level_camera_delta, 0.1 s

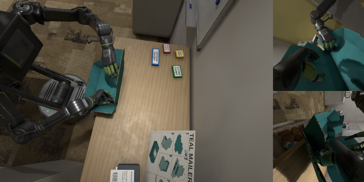R -136 850 275, 69 72 -8, -3 14 99, 0, tips 15 40 124, 21 53 126, 5 51 123, -11 48 120, -28 49 109. L -98 740 420, 39 89 -23, 14 19 97, 59, tips 15 -10 124, 21 -84 125, 4 -85 125, -13 -85 121, -26 -84 111. Base. Camera 1689, 4 93 37, 100 -4 0

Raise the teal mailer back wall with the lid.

R501519498499500503501t506541475i497473486m500493497r500498499l500501500 L538490493500500500501t500501500i500500500m500500500r500500500l498496498 B500500500
